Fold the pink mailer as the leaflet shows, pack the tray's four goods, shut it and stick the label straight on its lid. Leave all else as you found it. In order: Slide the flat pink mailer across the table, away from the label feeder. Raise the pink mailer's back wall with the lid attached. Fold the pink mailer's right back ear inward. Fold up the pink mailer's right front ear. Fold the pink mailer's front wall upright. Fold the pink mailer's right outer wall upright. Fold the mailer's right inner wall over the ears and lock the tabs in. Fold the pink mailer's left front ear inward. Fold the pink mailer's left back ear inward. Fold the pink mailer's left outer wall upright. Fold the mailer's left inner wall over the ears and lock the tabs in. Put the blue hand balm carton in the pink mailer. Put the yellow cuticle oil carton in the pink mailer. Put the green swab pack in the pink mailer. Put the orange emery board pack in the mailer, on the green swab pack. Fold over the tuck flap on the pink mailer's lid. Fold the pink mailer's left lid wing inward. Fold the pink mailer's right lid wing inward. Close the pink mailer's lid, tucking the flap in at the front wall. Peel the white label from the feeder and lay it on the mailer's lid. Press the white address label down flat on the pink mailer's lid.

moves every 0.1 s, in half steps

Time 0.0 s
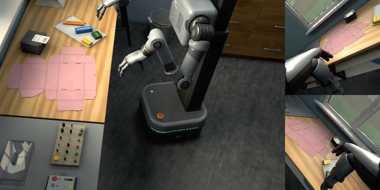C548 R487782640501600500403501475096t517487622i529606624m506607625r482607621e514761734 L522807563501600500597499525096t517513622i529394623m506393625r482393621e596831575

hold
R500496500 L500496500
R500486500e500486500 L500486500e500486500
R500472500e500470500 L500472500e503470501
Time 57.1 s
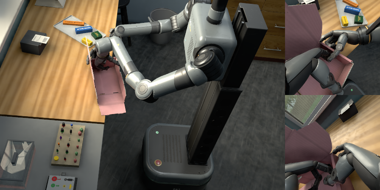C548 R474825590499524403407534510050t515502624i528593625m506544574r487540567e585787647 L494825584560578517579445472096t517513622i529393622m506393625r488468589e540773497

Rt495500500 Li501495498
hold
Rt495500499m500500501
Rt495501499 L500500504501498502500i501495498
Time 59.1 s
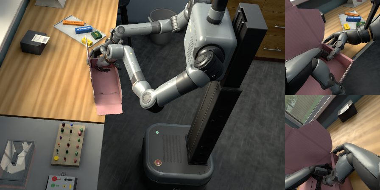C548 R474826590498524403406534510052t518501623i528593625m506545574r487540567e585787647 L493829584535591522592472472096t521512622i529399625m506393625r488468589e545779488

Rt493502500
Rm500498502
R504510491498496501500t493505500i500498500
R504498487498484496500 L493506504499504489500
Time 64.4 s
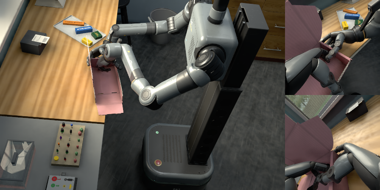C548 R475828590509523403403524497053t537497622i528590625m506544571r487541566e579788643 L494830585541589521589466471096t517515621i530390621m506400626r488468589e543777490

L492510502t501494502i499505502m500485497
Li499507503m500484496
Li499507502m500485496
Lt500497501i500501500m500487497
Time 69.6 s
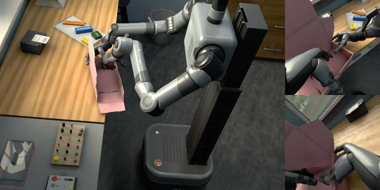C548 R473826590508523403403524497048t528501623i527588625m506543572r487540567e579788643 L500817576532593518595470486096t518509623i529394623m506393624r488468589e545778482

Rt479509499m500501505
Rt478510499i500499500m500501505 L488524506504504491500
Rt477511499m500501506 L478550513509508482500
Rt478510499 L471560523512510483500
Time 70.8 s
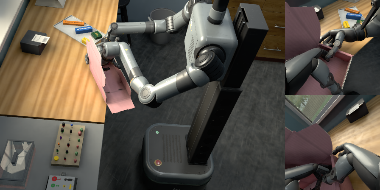C548 R472825590509523403403524497045t521505624i527587625m506545578r487540567e577787643 L493829586543587522589462474096t515515621i529393623m506396625r488468589e543777493

R506528495496498500500t482506499i500504500m500500499 Lm500486497
R511522495496496493500
R512516492496492488500t484506499m500499499
R511510490495490487500
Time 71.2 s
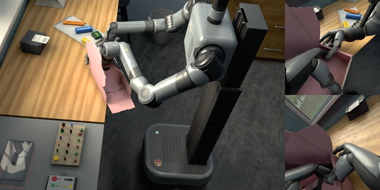C548 R473825590513523404405531494046t515505624i528590625m506546576r487540567e576786645 L493829586543587522589462473096t515515621i529393623m506393624r488468589e543777493

R512510494495494491500t488503498m500498500 L496512502
R517512498498498496500t491502498m500498500 Li500499500m500502501
R517514498t493500499 Li500501501m500505502
R513514498498500501500t495498499m500497499 Li500499500m500504502
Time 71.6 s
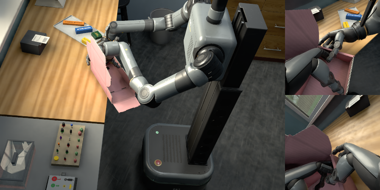C548 R475824589517522404407536492044t511507624i528591625m506545575r487540567e577785646 L492829587543588522589463474095t517509623i529399625m506395625r488468589e543777493

Rt496498499 Li501495498m500500501
Rt497498499 Li501492497m500496500
Rt498497499 Li501489496m500493499
R498502501500500500500t499497499 L498502501500500500500i501491497m500489498
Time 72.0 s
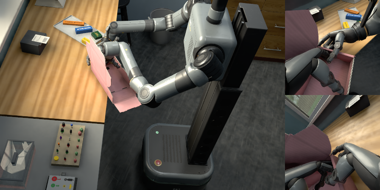C548 R475825589516521404407536492045t512505623i528591625m506543574r487540567e577786646 L492829587543588522589463474094t517509623i528400625m506396625r488468589e543777493

Rt499497499 Li501494498m500487497
Rt501498500m500500501 Li500497499m500487496
Rt502498500 Li500502501
Rt503499500 Li499506502m500492498
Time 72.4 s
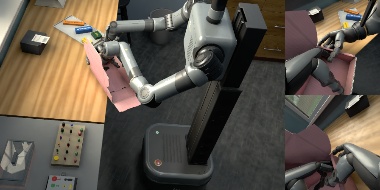C548 R474824590516521404407536492049t513502623i528591625m506543574r487540567e577785646 L492829587542588522589464474096t517509623i529398624m506388623r488468589e543777493

R504510498501500502500t504500501 Li499507502m500498500
R502522499502502504500 Lm500505503
R503528501502502508500m500501501 Li500499500m500510504
R503528501500500509500 Li501494499m500512504
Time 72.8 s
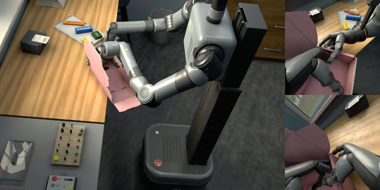C548 R474826590515522404406532493052t521499623i528591625m506543575r487540567e577786645 L492829587542588522589464474095t517509623i528405627m506390625r488468589e543777493

R502530499498500510500m500501501 Li501488496m500515502
R504534498496500511500t493504500 Li502485495
R504538500496498511500t489507501 Li501487495m500499498
R504542500498498510500t485508501m500500499 Li501487495m500491498
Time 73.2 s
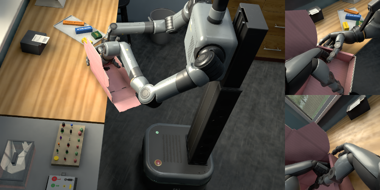C548 R474827590514523404404526492055t530496623i528591625m506544576r487540567e577787643 L493829586543588522589463473091t517509623i528400625m506403626r488468589e543777493

R506544499497500508500t482509501 Li502485494m500491498
R506544499496500506500t479512501 Li501490496m500494499
Rt477513501 Li501494498
Rt475514500 Li500499500
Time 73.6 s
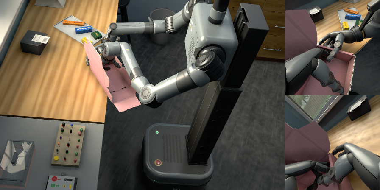C548 R474827590514524404403525492056t531495623i528591625m506544575r487540567e576787643 L494829586543588522589463474096t517508623i529398624m506393624r488468589e543777493

Rt474516500 Li499506502
R506542499t474516500 L496498493499496494500i499507502
R506538499495500503500t474516500 L510486475497488486500i499507502
R506536499 L520476463498476487500i500498500
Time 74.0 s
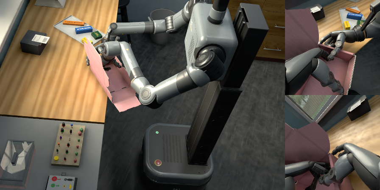C548 R474827590514524404404526493053t527498623i528591625m506544575r487540567e577787643 L495827584545586523589459478093t517508623i528405626m506393624r488468589e544778491

R506532499495500503500t477516500 L524470463500468496500i501493498
R505530502 L526476480500466504500i501490497
R505528502493500504500t482515500 L530494510497468508500
R504522500495500498500t482515500 L526512525496472518500
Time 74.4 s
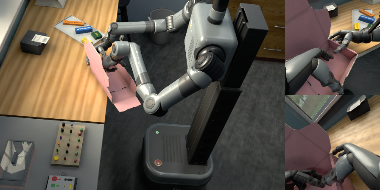C548 R474826590513524404404528494050t521501624i528591625m506544575r487540567e577787644 L502822580537587534592461500096t517508623i529397625m506393624r488468589e550783485

R502514499498498487500 L516526523493474535500
R502510499498500487500t485512499 L498524505494486537500
R504506500496506497500m500500501 L475512486497506521500
R508506503495510503500t492509499m500499501 L465506475499520507500e484480468
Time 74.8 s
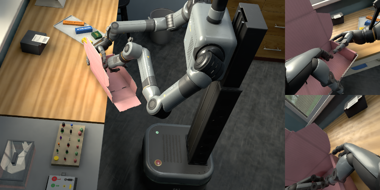C548 R475825590513524404407536496045t512506624i528592625m506545574r487540567e579786647 L501825582514593533598482509096t518509623i529396624m506393624r488468589e554786485

R509508504495510503500t494507499 L477502480498526501500
R509512504496508502500t496504500 L488502486499526498500
R512512505497508504500t496502500i500498500 L489502488500524500500
R512510505498508501500t497500500i500497500m500498501 L487502488500522500500
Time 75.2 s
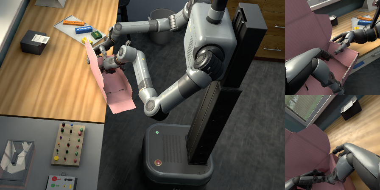C548 R475825591505523403406535503045t513508624i528593625m506545575r487540567e583786647 L498826578519594529598483491096t519512622i529396624m506393624r488468589e551782479

R511510504498508501500t497500499 L486502489500522500500
R511512504498508501500t497500499 L484502490500524500500
R513510503498508501500t496499499i499496500e522502504 L484500490500524500500
R514510502498508501500t496499500i500496501 L485500492500522500500i500497499
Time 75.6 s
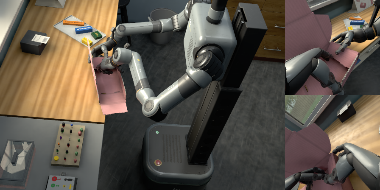C548 R476825592498523403407535510046t516505624i528592625m506543574r487540567e588787648 L496826576524594526595483475096t518514622i529396624m506393624r488468589e548779476

R514510502498508501500t496498500 L485502492500522500500i501495498
R513510498498506501500 L487500496500518500500
Ri500496500
Rt499502500m500500501
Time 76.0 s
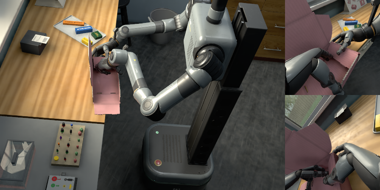C548 R477825593492523403407534515049t516502624i528592625m506543574r487540567e591787649 L495826575526594523592483464096t518515621i529394623m506393624r488468589e546776475

Rt500507500i499492500m500500499r500500498 L495502498i500498499
Rt500511500i499489501m500500497r500500497
Rt499507500i499492501r500500497
Rt498506500i499492500m500500497r500500497 Li500499499
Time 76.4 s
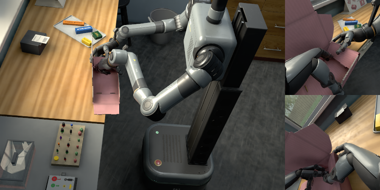C548 R478825593492522403407534515043t519507624i527589625m506544572r487540564e591787649 L494826575526594523592483464096t518515621i529395624m506393624r488468589e546776474

Rt498502500i500495500m500500497r500500497 Lt498507497
Rt498500500i500496500m500500497r500500497 Lt497513493
Rt498499500i500497500r500501498 Lt497515492
Ri500498500m500500501r500501500 Li501493497
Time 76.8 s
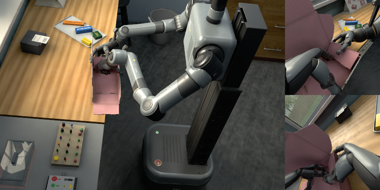C548 R478825593493522403407534515044t519506624i527589625m506544568r487541561e591787649 L494826575526594523592483464096t516527615i529398625m506393624r488468589e546776474

Rt498500500r500500502 L500500500t499503497
R504508500m500500502 Lt500498501
Rt498500500i500499501m500500502r500500502 Lt500496502i501493497
Rm500500502r500500502 Lt500496503
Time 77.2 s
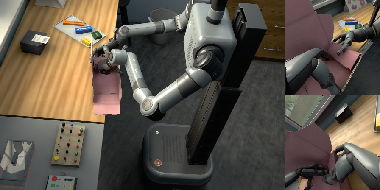C548 R478825593493522403407534514046t520505624i528590625m506544570r487541563e591787649 L494826575526594523592483464096t515528614i529395624m506393624r488468589e546776474

Rt497500500i500498500m500500502 Lt500497502i501493497
Lt501494504i501493497
Rm500500501r500500501 Lt501491504
Lt501490504i500497498
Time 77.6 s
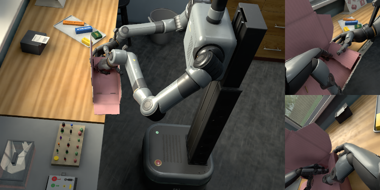C548 R478825593493522403407534515047t520504624i528591625m506544572r487541564e591787649 L494826575527594523592483464096t516525616i530389621m506393624r488468589e546776474

Rm500500502 Lt501491504i500502501
R503506496500494500500 L498506505499498498500t501491505i500504502
R499500489501482497500 L501516515500492496500i500503501
R497496486500478496500 L505524522498486492500i500505502
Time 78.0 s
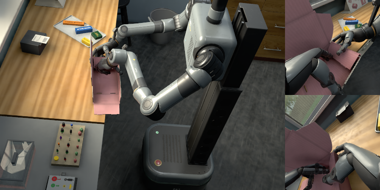C548 R478825592498523403407535510047t519504624i528591625m506543572r487541565e589786649 L495827576528593523592481467096t517522618i529393623m506393624r488468589e546777476

R500494487499488494500 L509526527497482490500i499505502
R502494490500498496500 L509520531498482487500i499506502
R504498491r500500501 L503512532499482489500
R504500489t500497500i500501501m500500503r500499502 L497510533498484492500i500500499
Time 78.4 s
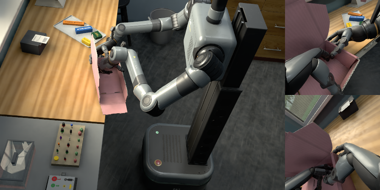C548 R478824591504522403408538505047t517504624i528590625m506544572r487541565e586786649 L496830582532591526594473479096t515522618i528400625m506395624r488468589e546779484

R502502486m500500503 L494512532499490494500i500496499m500496501
R504502485r500500501 L494510523e489494523
Ri500498500
R498500501 L499502494500500500500e505504497
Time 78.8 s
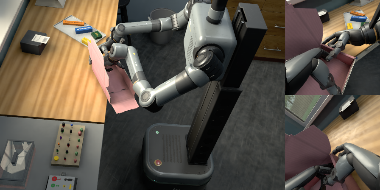C548 R478824590504522403407538505051t517502624i528593625m506546574r487540567e586786649 L495830586532591527594471484096t514527615i529397624m506397625r488468589e545778488

Rm500497501
R500502500i500497500m500497501 Li500497499m500498499
Li501494498m500499498
Li501492496m500499497
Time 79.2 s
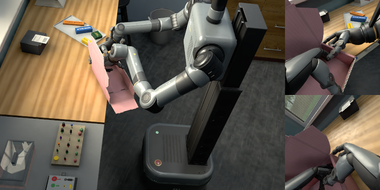C548 R477824590504522403407538505050t517501624i528592625m506543576r487540567e585786649 L496830586532591527594472483096t516524617i529395624m506393624r488468589e546779487

Li501491496
Rm500499500
Ri500498500 L496504502499502498500m500499502
R503506496501500502500 L498506505496508493500
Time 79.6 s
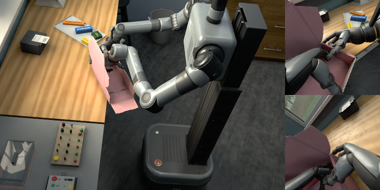C548 R477824590504522403407538505049t517501624i528591625m506543575r487540567e585786649 L496830585533591526594471483096t516524617i529392622m506393623r488468589e545779488

R503506492500500504500 L499508512497512490500i500503501m500500502
R504504487500500500500i500497500 L497510517499512494500i499506502m500500502
R506504486m500500501 L499510521501512497500i499507502
R508504485499504503500m500500501 L499510516i500499500
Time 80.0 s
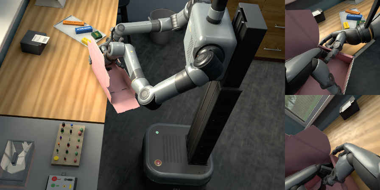C548 R477824590504523403407536505049t517501624i528590625m506543574r487540567e585786648 L495830587537590522592468476096t515525617i528402626m506397625r488468589e543777491

R506508486499504507500 L497510513501504497500i501493498m500494500
R505518488501498506500i500499500 Li501493498m500488498
R504528491499494507500 L504510507m500484497
R504532494497498513500i500501500m500500504 L504510504i501489497
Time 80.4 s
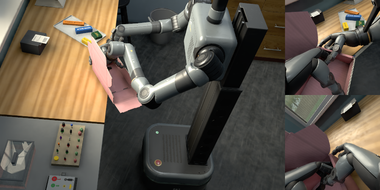C548 R477826589503523403405530504049t519501624i527589625m506543572r487540567e586787646 L495830588537591521592469476096t517517620i528404626m506397625r488468589e543777491

R505532497496504515500 L503510501503502496500i502485495m500484496
R505536497t494503500m500500505 Li502485495m500484496
R505538497499500503500t492503500i500501500 Li502485494m500485495
R505536497t487504500m500500504 L495512503501500497500m500488497
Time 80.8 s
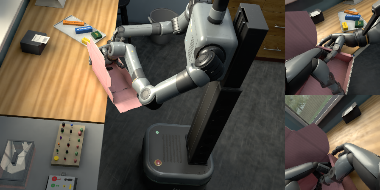C548 R477827590500524403403524506052t528499623i528590625m506543575r487540567e586789645 L496830588537590522592468476096t517515621i529399625m506389623r488468589e543777491

Rt484505500 Li502485494m500492499
R505532497496500502500t482506500 L493512504
Rt481507499 Li500498500m500508503
Rt480507499
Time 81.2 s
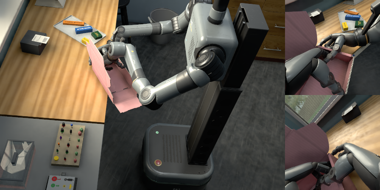C548 R477827590500525403403525506051t527499623i528591625m506543575r487540567e586788645 L496829587537590522592468476096t517514621i529399625m506386623r488468589e543777491

Rt479507499 L493508499i500496499
R508526498494500501500t479507499 L494494483501498493500i501491497m500504501
R508520498493500499500 L498480461502492490500i501487495m500506501
R506516499493498499500t481507499m500500501 L517476440498486492500i501493497
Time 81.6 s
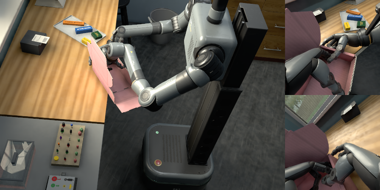C548 R477827590500525403404528507050t520501623i528591625m506544576r487540567e587788646 L496827583539589524591466478096t517515621i529392623m506393625r488468589e544777487

R507514501494498501500 L534484438494484496500i500499500
R507514501t485507499 L525494465493490499500i500503501m500501501
Lr500500501
Rt490506499m500500499 L497502504
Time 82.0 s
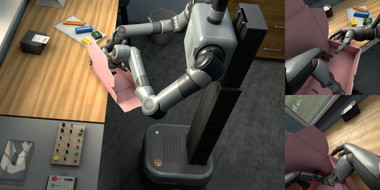C548 R477826589501525403405529507049t514502623i528591625m506544577r487540567e587788647 L501825575538590524593465486096t517515621i529393623m506395625r488468590e547779479

Rt491505500 Lr500500501
Rm500499499 Li500501501
R498502501500500500500t492505500m500499499
Li500501500r500500499
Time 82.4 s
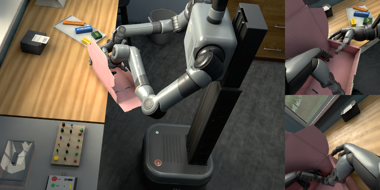C548 R478826589501526403405530507048t512502624i528591625m506544575r487540567e587787648 L501825575538589524592464486096t517515621i529395624m506395626r488468591e547779480

Rt495505500m500499499 Li500499500
Rt498504500 Lr500500498
Rt499503500
R499512503496498502500t500503500 L504500500500496504500r500500499
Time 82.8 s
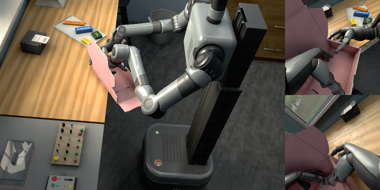C548 R477825589501525403405530507047t511504624i528591625m506544575r487540567e587787647 L501825575538589523592464486096t517515621i529394624m506395626r488468589e547779480

R503522505493498504500t501502500 L516500501497488513500r500500501
R504526504491498505500t501502500 L528494502496482518500
L532488502497480517500
R503518505497498499500 L528498506494476523500
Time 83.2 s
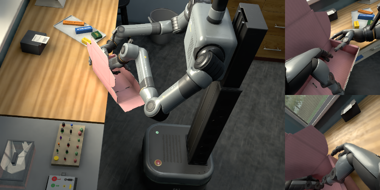C548 R477826589501522402404529505048t520502624i528591625m506543574r487540567e586788645 L506823575525593526597475498096t517515621i529394623m506395626r488468589e551782478

R503512505500498491500 L517528512485466537500
R503506505500502491500t492502499m500501500 L499534507487476536500
R501502506496506497500t492502499 L470514484496508513500
R503502505496510502500m500500501 L452498463502532495500e479468446
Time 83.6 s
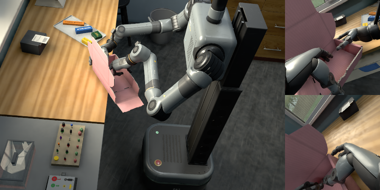C548 R477826590501522403406534507048t517503623i528591625m506544574r487540567e587787647 L506827576503598521599495510096t517518620i529394623m506395626r488468590e553785480

R503504501496512502500 L459498463502538495500e478464444
R504506500498510501500t495501500 L471498474500536500500
R508506503498508501500 L475500481500532500500
R507506505498508501500t495501500m500499502 L472500485500530500500
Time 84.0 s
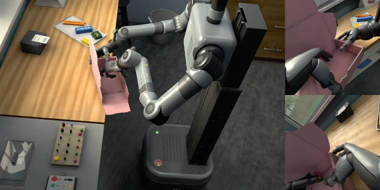C548 R477826591492522403407534515050t517501623i528592625m506545574r487540567e591787648 L499827570510598519598493484096t518518620i529394623m506395626r488468590e550778471

R506506504498508501500 L470502484500532500500
R507506501498508501500 L470502484500532500500
R511506499498508501500t494502500m500499502 L470502486500532500500
R511506499498506501500i500497500m500498502 L475500490500526500500
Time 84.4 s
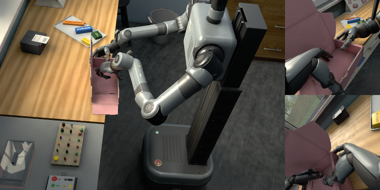C548 R478826592485522404409534522051t517501623i528593625m506544574r487540567e595788648 L494827567515598516592493462096t519519620i529394623m506395626r488468590e546772467

Ri500496501m500498502 L483500493
hold
Rt493504500i499495501m500499502
hold
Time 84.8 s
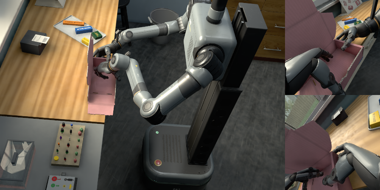C548 R478826592483522404409534524052t517500624i528593625m506543575r487540567e596788647 L493827566515598516590492458096t519519620i529394623m506395626r488468590e545771466

R501508497499492503500i499494501 L499502498e497494495
R493508499501480506500 L506504499
R487502502500478500500i499493501e456488511 L513500498
R487490502497490481500t491506500 L520490499500504500500
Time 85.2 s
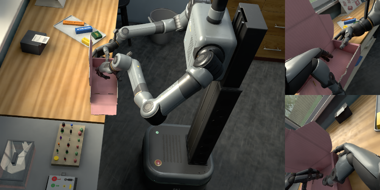C548 R477826592493522403408536515050t516500624i528591625m506542575r487540567e590787649 L495826566515598516590493457096t518517621i529394623m506395626r488468590e546771465

R488482506497492477500m500501502 L520474499502502499500
R485476514499478494500t497505500 L513454495503492496500
R482478536505478502500t503500500i500501499m500501499 L509448491504486496500
R479490569522498487500t506497500i500504499 L507452487507486496500
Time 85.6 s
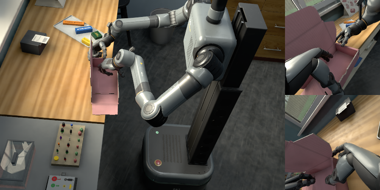C548 R474822597505525403411544507044t512505624i527587625m506544576r487540567e583782652 L498817565516597519593492463096t517516621i529394623m506395626r488468590e546770462

R485496595539508476500 L508462480510488497500
R499484601545498477500t503498500 L510468470512490501500
R522474583541476488500i500501500 L508478462513490504500
R549476545530446501500t501499500 L507488456517492507500
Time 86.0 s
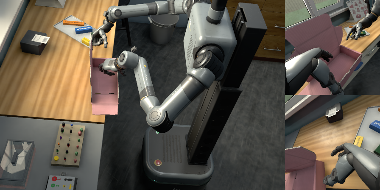C548 R477819617518552416415551514048t516502624i528590625m506544575r487540567e579769663 L499811559513595530595497470096t517516621i529394623m506395626r488468590e552769455

R564480517520426508500 L505494453519492511500e556498447
R562478516517424507500 L504500451519494511500
R555474506521426507500 L506504450522494512500
R548468480530424510500 L507506447522494512500
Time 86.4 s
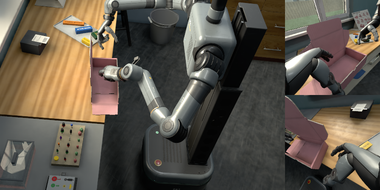C548 R490815620554565446416547473049t517502624i528591625m506544575r487540567e575763666 L500811549503590544596509475096t517516621i529394623m506395626r488468590e566769444

R535464444537432515500 L506504445522494512500
R516466407540448518500 L506504445522494512500
R504462384543460519500 L507504447520492512500
R504452379544462520500 L507506447520492512500
